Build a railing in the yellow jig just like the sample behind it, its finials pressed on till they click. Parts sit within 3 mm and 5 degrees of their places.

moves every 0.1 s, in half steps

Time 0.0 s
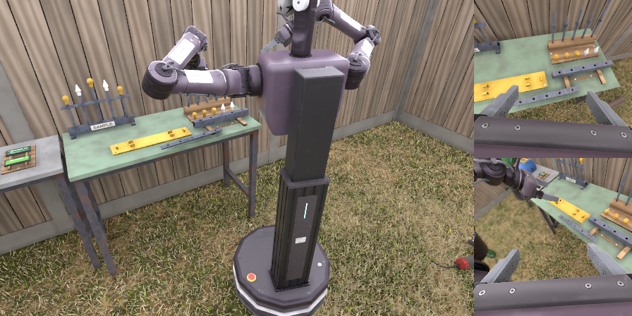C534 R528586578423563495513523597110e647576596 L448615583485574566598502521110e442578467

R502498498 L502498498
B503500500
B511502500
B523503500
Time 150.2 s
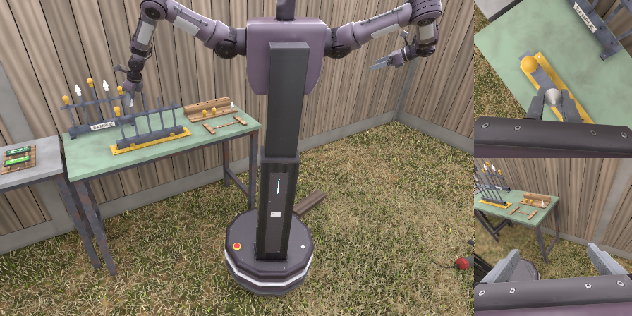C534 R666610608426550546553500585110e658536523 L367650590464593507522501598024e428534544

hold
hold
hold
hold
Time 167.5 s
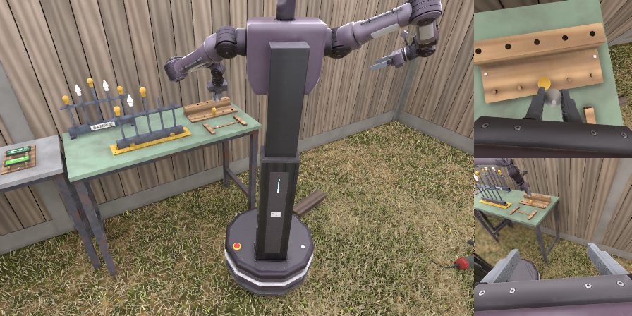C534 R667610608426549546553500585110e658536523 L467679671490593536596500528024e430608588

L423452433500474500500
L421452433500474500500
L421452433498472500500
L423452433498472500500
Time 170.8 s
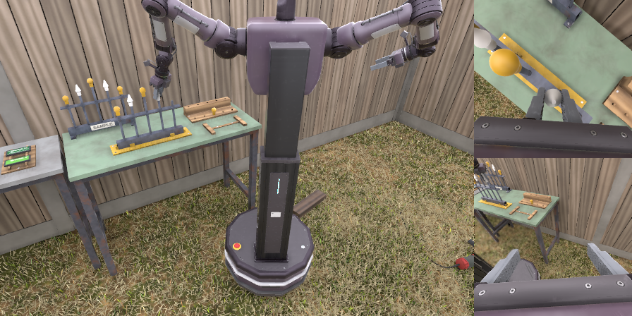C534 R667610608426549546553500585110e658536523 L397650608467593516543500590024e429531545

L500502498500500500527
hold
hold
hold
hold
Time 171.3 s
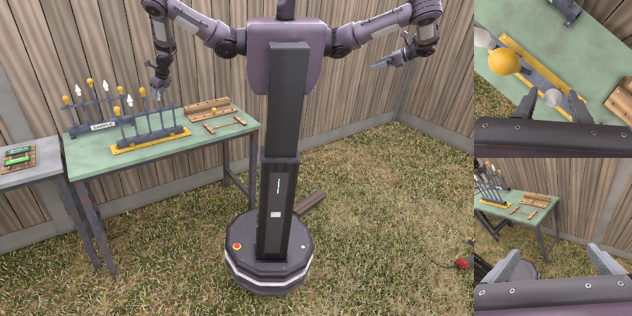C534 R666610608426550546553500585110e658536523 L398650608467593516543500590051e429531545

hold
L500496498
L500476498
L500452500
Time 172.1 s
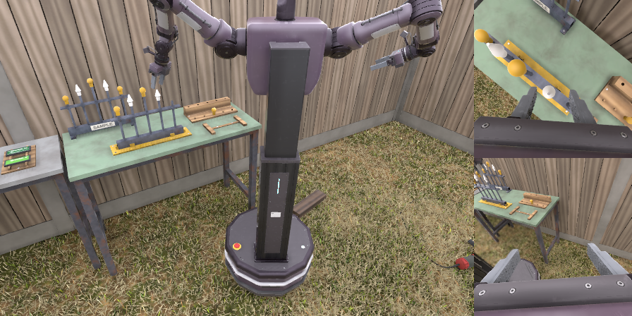C534 R667610608426549546553500585110e658536523 L401634610467593517546500589051e436524540

L577518561500524500500
L579534565500524498500
L579540565500524498500
L577544563500526500500
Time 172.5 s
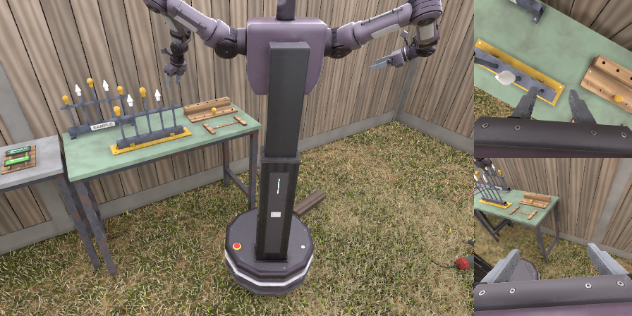C534 R667610608426550546553500585110e658536523 L416639623471593522560500580051e429530550

L571550564500526500500
L565556565500524500500
L560562566500524500500
L556564566500526500500
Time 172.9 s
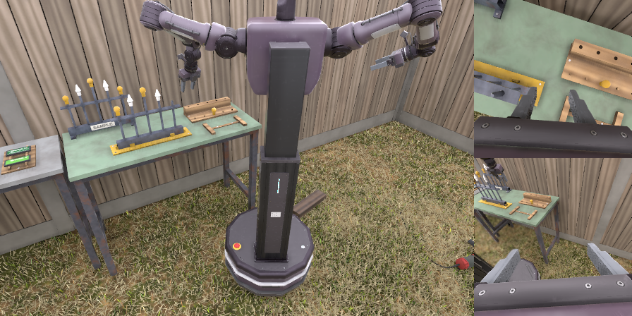C534 R667610608426550546553500585110e658536523 L432651638475593527574500567051e418551564

L548560556502522498500
L539554547502518498500e498662512
L541554549500518500500e513654520
L550562558500522500500
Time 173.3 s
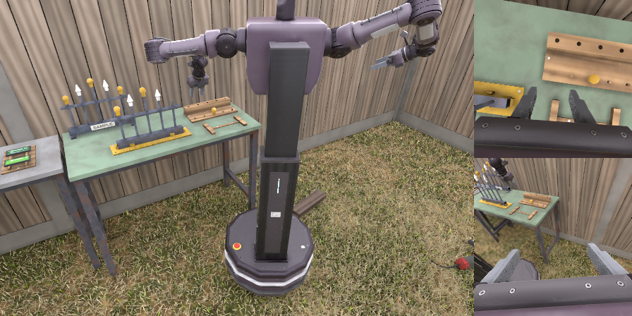C534 R666610608426550546553500585110e658536523 L443666651481593531585500553051e417586569

L555566565502524500500
L556570566500524500500
L555568563500524500500
L553566561502524498500
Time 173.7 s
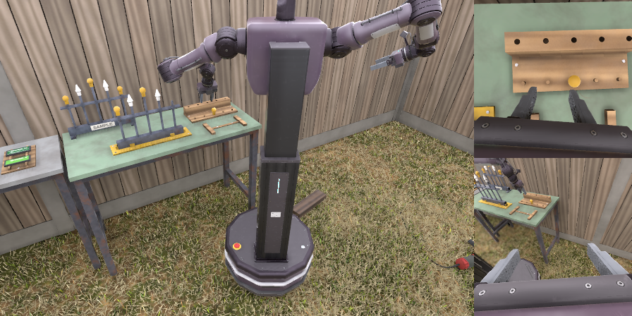C534 R667610609426550546553500585110e658536523 L456681666487593533593501536051e426607579

L544558554502522498500
L532544539502516500500
L520526525502510500500
L509510509
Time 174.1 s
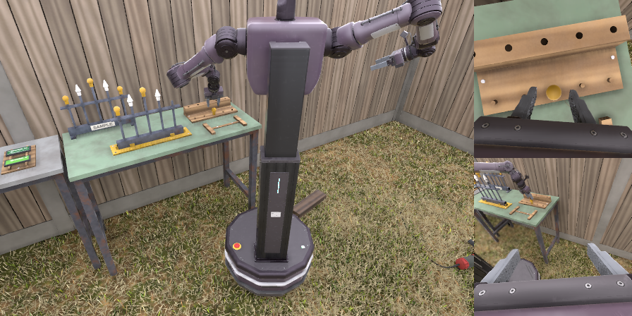C534 R667610608426550546553500585110e658536523 L463691676491593535597501523051e433615585

hold
L496500497
hold
L498506498
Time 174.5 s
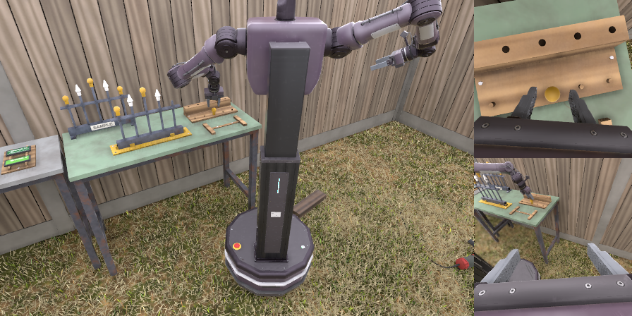C534 R667610608426549546553500585110e658536523 L464692676492593535597500523051e433615585

L498526498
L498540498
L498542498
L498534500
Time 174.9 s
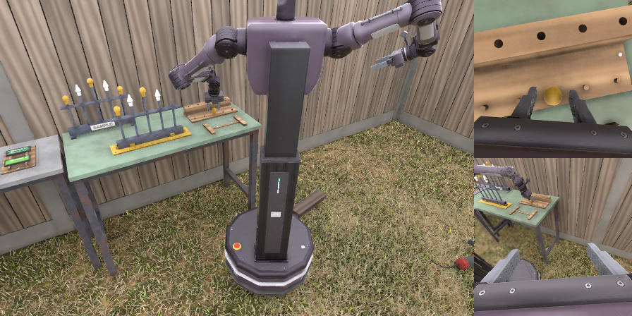C534 R667610608426549546553500585110e658536523 L463699676492593535597500523051e435617585

hold
L500502498
hold
L498498498500500500460
L498498498500500500460
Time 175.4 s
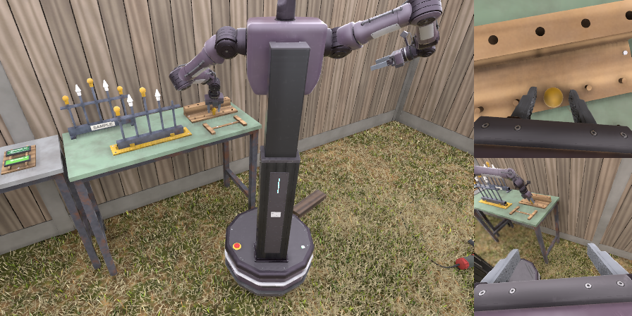C534 R667610608426549546553500585110e658536523 L464702676492593535597500523051e435617585

L498498500500500498460
L498500498
L498500498500500500460
L498500498502500500469
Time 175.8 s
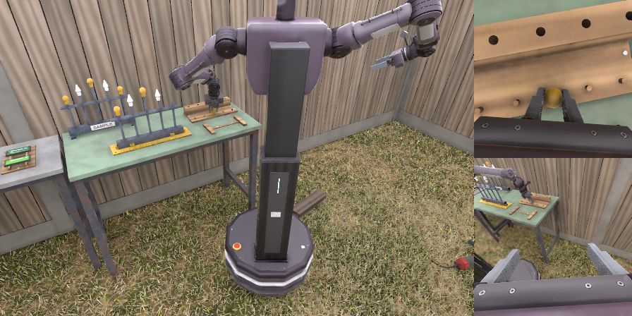C534 R667610608426549546553500585110e658536523 L463702676492593535597500523027e435617585

hold
L498500498500500500500
hold
hold
L498480498
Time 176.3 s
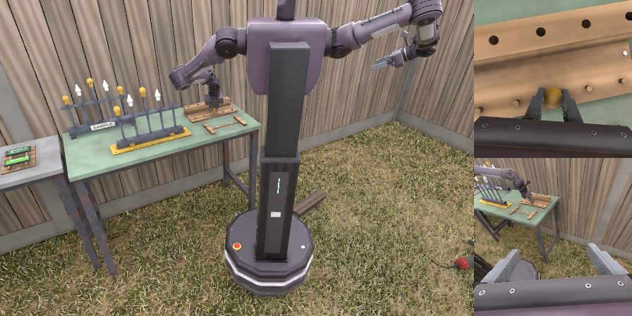C534 R667610608426549546553500585110e658536523 L463702676492593536597500523026e435617585

L497458493500498500500
L481440481500492500500
L465432464500486500500
L453432450500482500500
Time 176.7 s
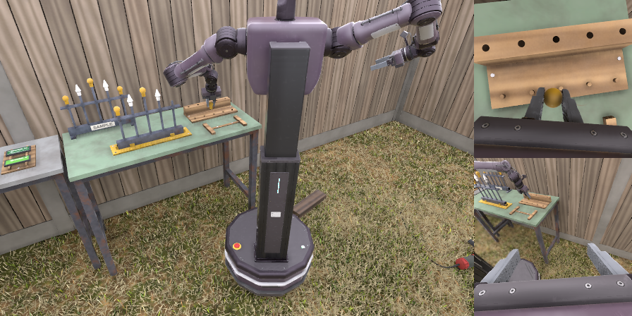C534 R667610608426549546553500585110e658536523 L458688671489593535595499530026e430612582

L445436441500478500500
L443440438498476500500
L443440438498476500500
L443442436500476500500
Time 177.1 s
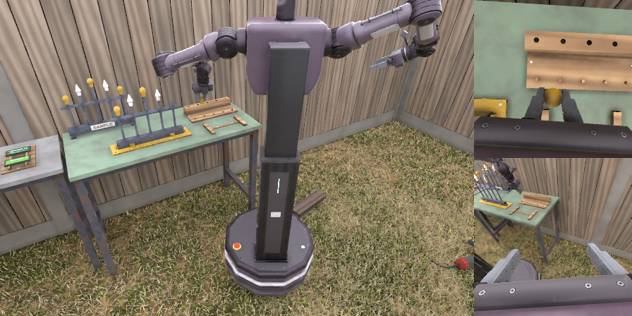C534 R667610608426549546553500585110e658536523 L446674658483593533588500547026e421598573

L442444434500476500500
L444448434500476500500
L447450435500478500500
L448452433500478498500e512334486
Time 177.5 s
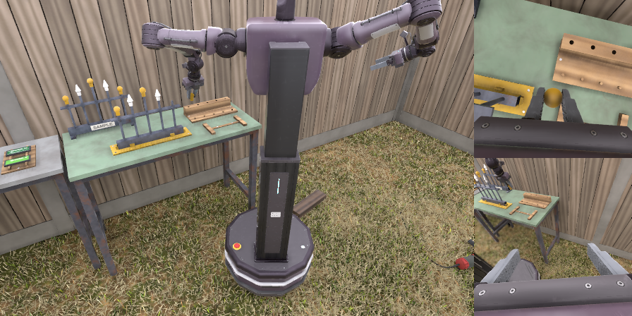C534 R666609608426550546553500585110e658536523 L435664645478593530580500560026e416567567

L444450428500476498500
L440450428500476500500
L441454426498478500500
L443464426500478500500
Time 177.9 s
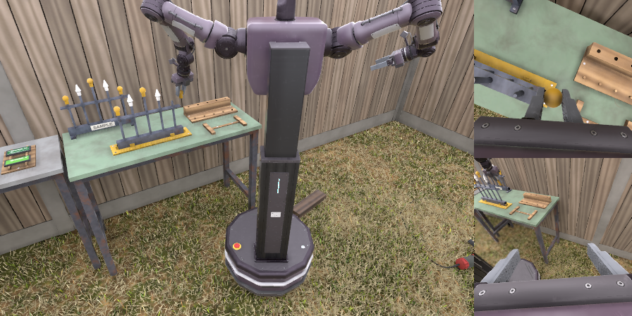C534 R667610608426549546553500585110e658536523 L421653628473593525566499575026e423538560

L444474430500478500500
L456486445500482500500
L470494461500488500500
L483498479
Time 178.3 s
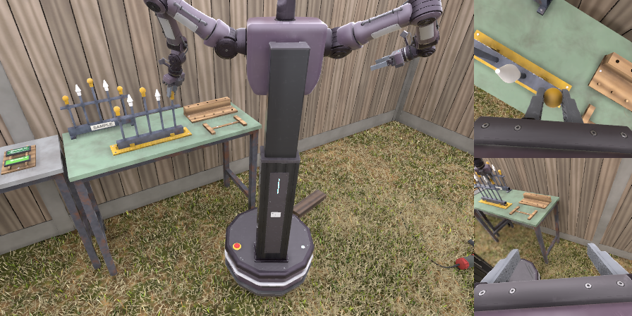C534 R667610608426550546553500585110e658536523 L413650617471593522557499582026e429529553

hold
hold
hold
L500508498500500502500
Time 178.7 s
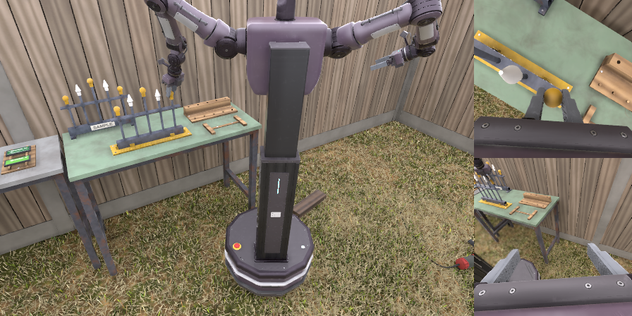C534 R667610608426550546553500585110e658536523 L413650617471593522557499582026e430529552

L500516498
L500520498
L500520498
L500520498
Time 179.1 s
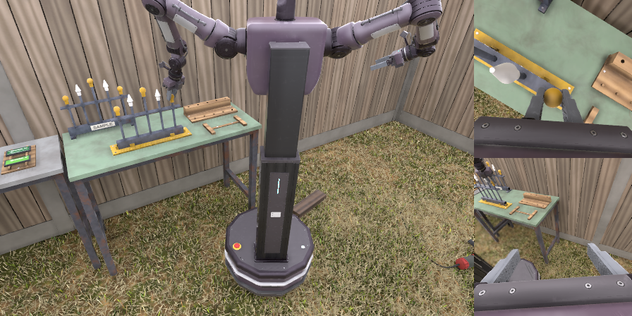C534 R666610608426550546553500585110e658536523 L413655617470593521557500582026e427532554

L500518498
L500510498
hold
hold
hold
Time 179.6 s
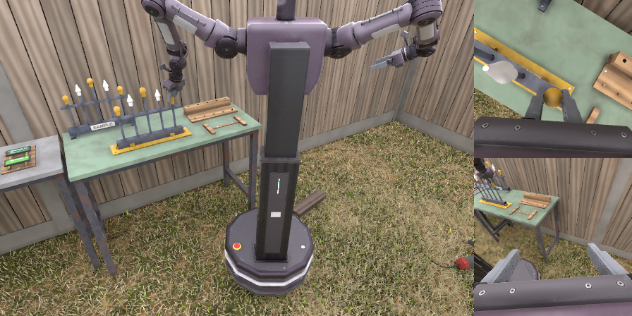C534 R667610608426549546553500585110e658536523 L413657617470593521557500582026e426533555

L498502498500500500514
hold
hold
hold
hold
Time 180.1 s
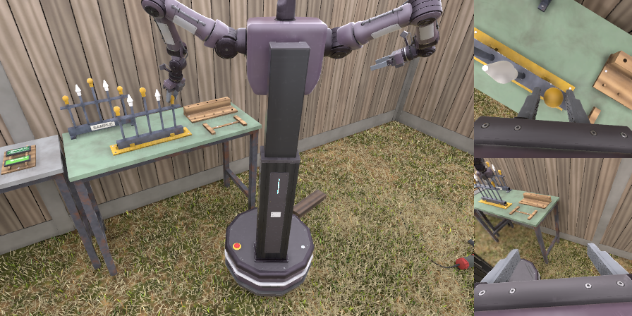C534 R667610608426550546553500585110e658536523 L413657617470593521557500582040e426533556

hold
L500496498
L500484498
L500470498498500498500
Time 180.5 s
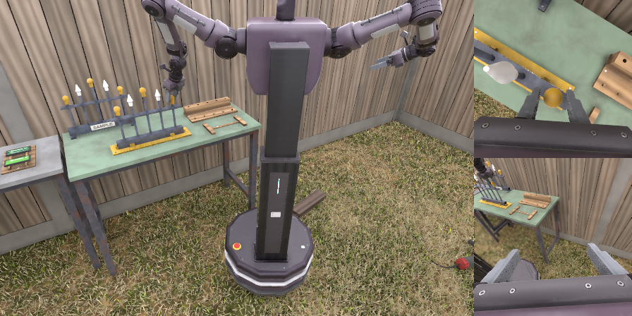C534 R666610608426550546553500585110e658536523 L413656617470593521557500582040e427533555

L501466496492500489500
L503472494487500482500
L503480496485500479500
L503488496485500477500
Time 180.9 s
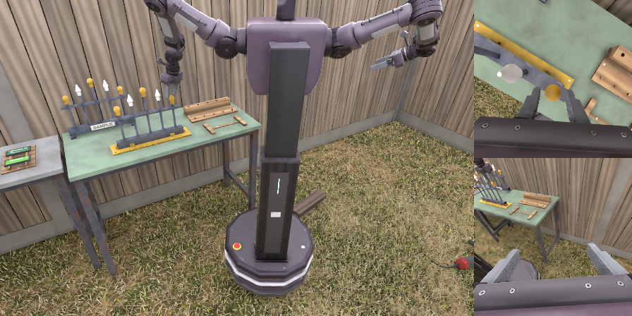C534 R667610608426549546553500585110e658536523 L414650616481597513557500582040e429529554

L501492496489500482500
L501494496494500489500
L501498496497500495500
hold
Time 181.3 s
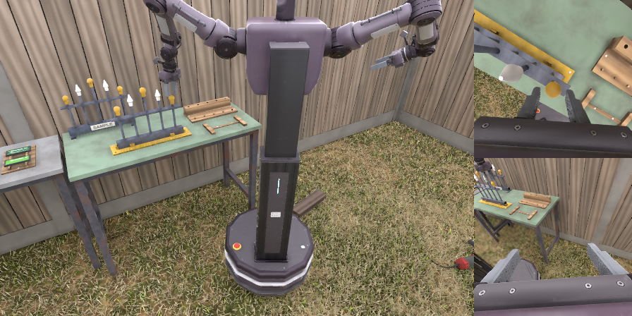C534 R666610608426550546553500585110e658536523 L414649616490599507557500582040e428530555

hold
L500498500500500500460
hold
hold
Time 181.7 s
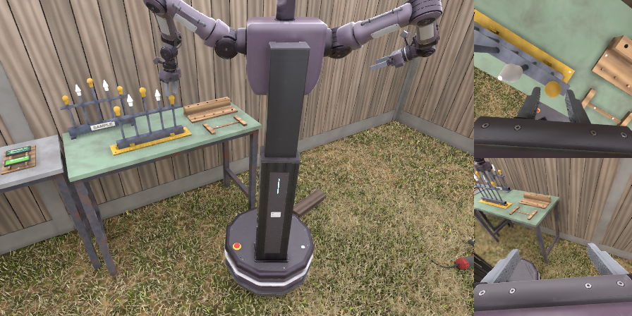C534 R667610608426550546553500585110e658536523 L414649616490599507557500582040e428530555

hold
hold
hold
hold
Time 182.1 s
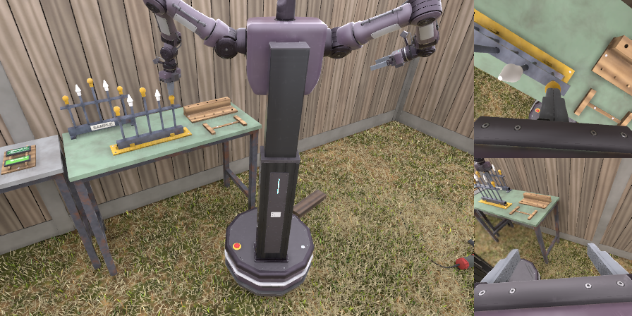C534 R667610608426550546553500585110e658536523 L414649616490599507557500582000e428530555

hold
L500500498
L499506496
L499514496
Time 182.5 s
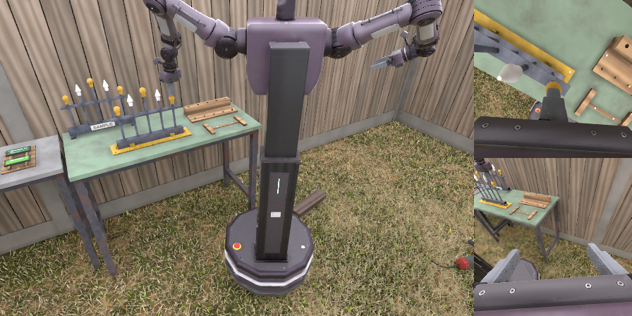C534 R667610608426550546553500585110e658536523 L414650616490599507557500582000e428530555

L499520496
L499524496
L499536492
L497544491
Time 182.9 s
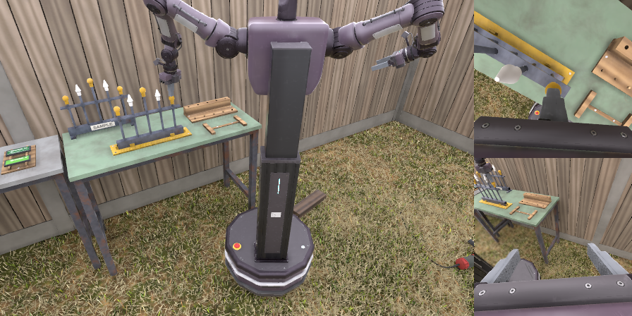C534 R668610608426549546553500585110e658536523 L414650616489599509557499582000e427531556

L497544491
hold
hold
hold
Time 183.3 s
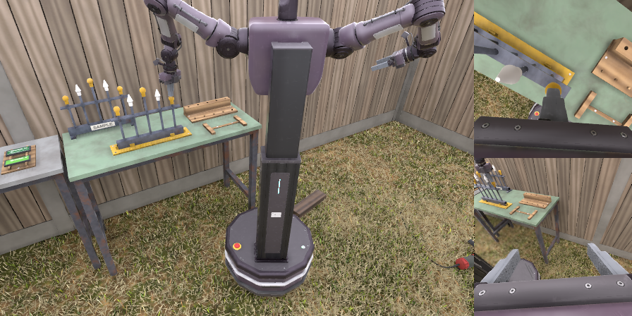C534 R667610608426549546553500585110e658536523 L413650616488599509557499582000e427532556

hold
hold
L503520494
L505498497
L498480500
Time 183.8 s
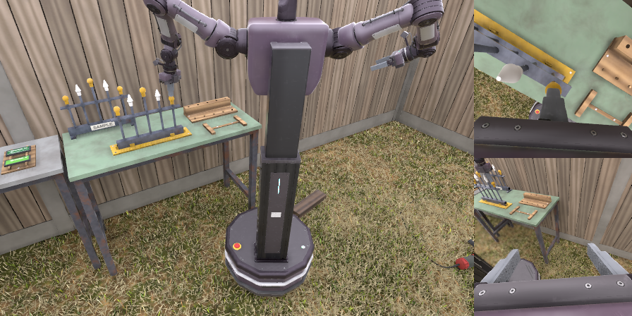C534 R666610608426550546553500585110e658536523 L414650616490599507557500582000e428531555

L495462495500498500500
L482446483500492500500
L466442472500488500500
L451450466500486500500
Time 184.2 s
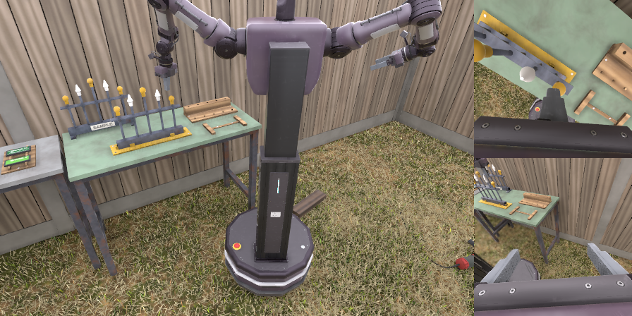C534 R666609608426550546553500585110e658536523 L410642614490599507554500584000e432525551

L444466467500486500500
L451488476500488500500
L466504485500492500500
L483512491500496500500
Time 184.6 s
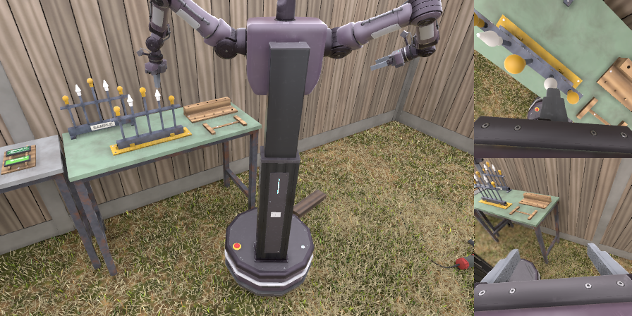C534 R666609608426550546553500585110e658536523 L399636608489599506545500589000e434524548

L495516495
L501522496
L501526496
L501536494
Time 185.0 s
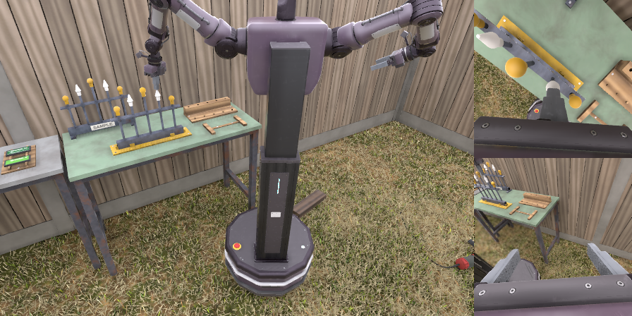C534 R667610608426549546553500585110e658536523 L398638608488599506544500590000e433525549

L499546494
L497546493
L499548494
hold
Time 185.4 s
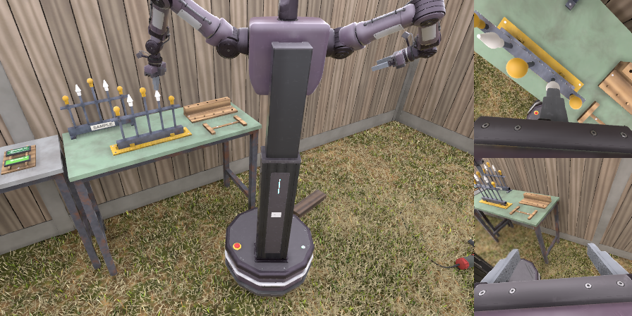C534 R668610608426549546553500585110e658536523 L398638607487599507544499590000e433525549

hold
hold
hold
L505522497
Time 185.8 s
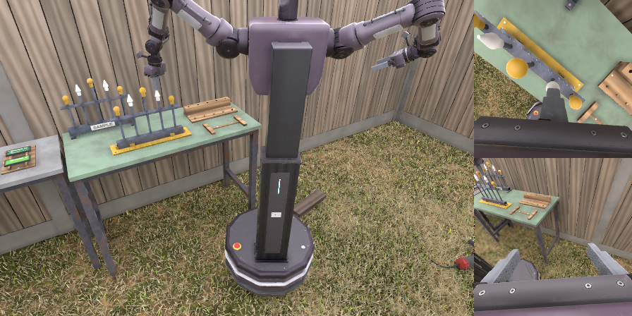C534 R668610608426549546553500585110e657536523 L398638607487599507544499590000e433526549

L504498499
L499482504
L498466500
L484460487500494500500
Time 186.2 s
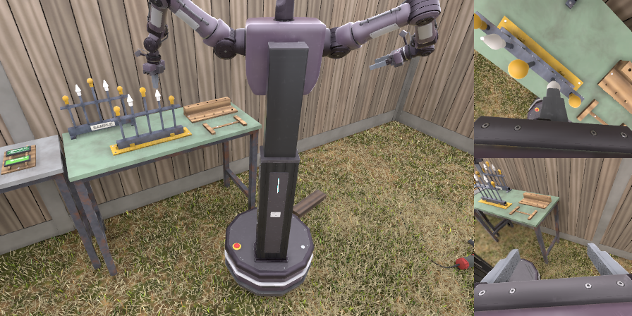C534 R666609609427550546553500585110e658536523 L397636608489599505544500590000e435523547

L461466476500490500500
L444480469500488500500
L441492466500486500500
L452502470500488500500
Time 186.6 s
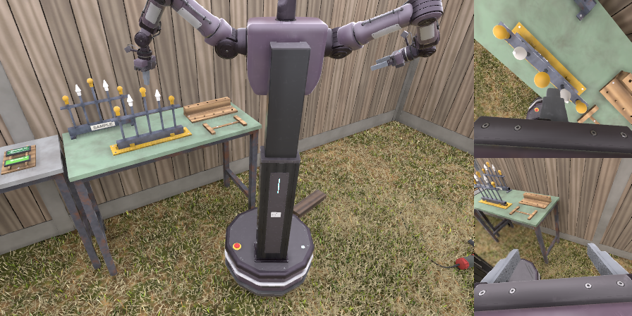C534 R667610608426549546553500585110e658536523 L389630603489599505537500593000e436523547

L471506479500492500500
L488512488
L499516494
L501522496
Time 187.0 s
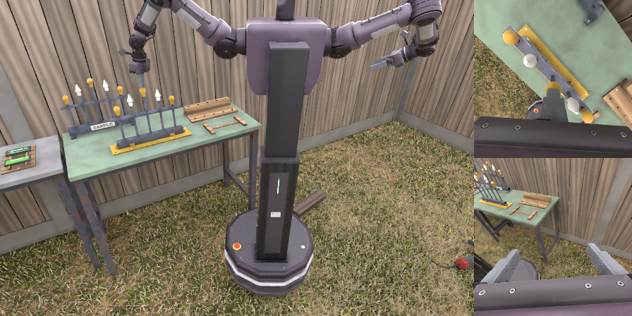C534 R666609608426550546553500585110e658536523 L383632599489599504533500595000e434524547

L500528498
L501540496
L499550494
L497550495
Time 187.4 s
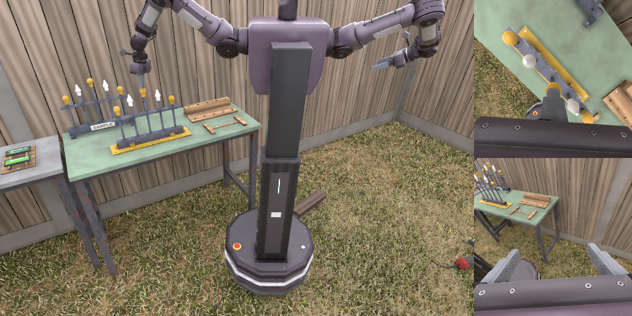C534 R668610608426549546553500585110e658536523 L383633599486599505532499595000e433525547

hold
hold
hold
hold
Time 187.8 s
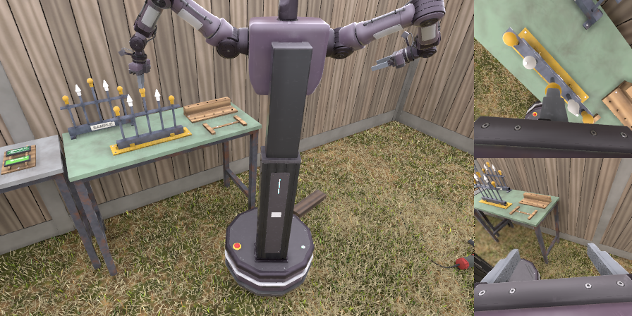C534 R667610608426549546553500585110e657536523 L382633599486599506532499595000e433525547

hold
L507524497
L506500499
L500480502
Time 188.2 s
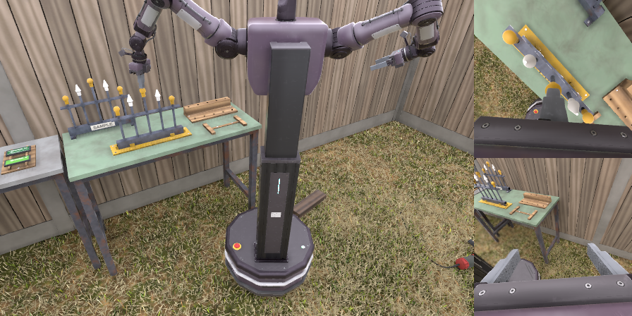C534 R666610608426549546553500585110e657536522 L383633599488599504532500595000e434525547

L498466498
L480474485500496500500
L454494472500492500500
L441520466500490500500
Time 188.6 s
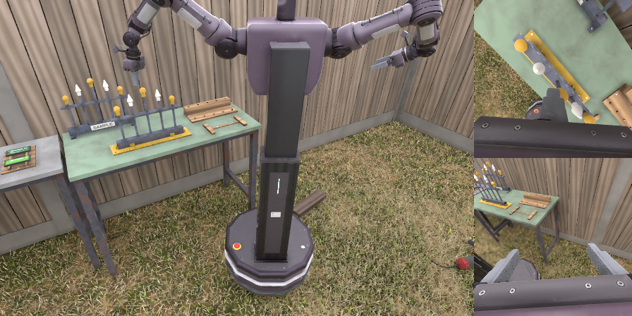C534 R667610608426549546553500585110e658536523 L376629595488599503529500596000e435524547

L442538467500488500500
L458538473500490500500
L475528482
L491520491
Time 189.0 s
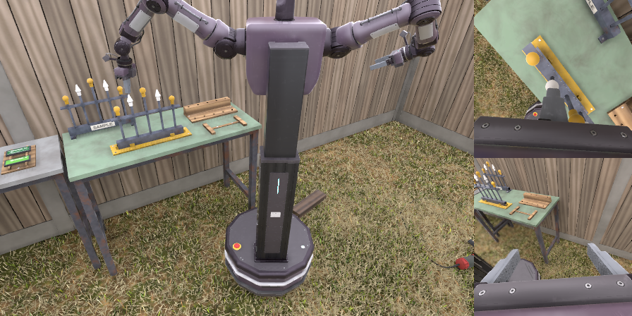C534 R666609608427550546553500585110e658536523 L367637590489599503523500597000e430529549

L503518496
L502522498
L501530496500498500500
L501542496
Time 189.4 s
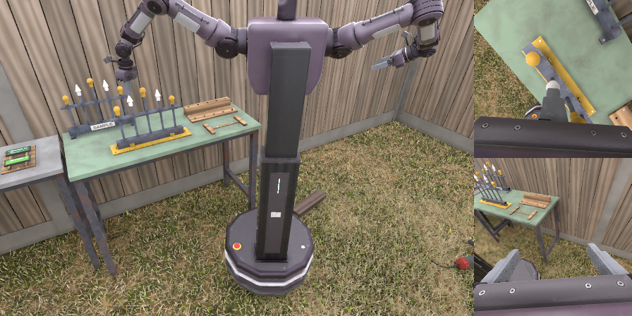C534 R668610608426549546553500585110e658536523 L368638590487599503522500597000e429530549

L501552496
L501552496
hold
L500554500
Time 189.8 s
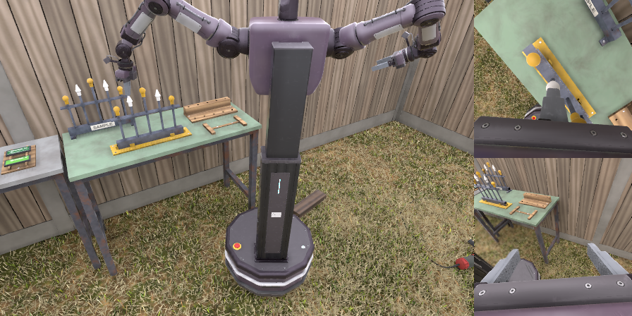C534 R668610608426549546553500585110e658536523 L367638590486599504522499598000e428531549

hold
hold
hold
L508526499
L508498499
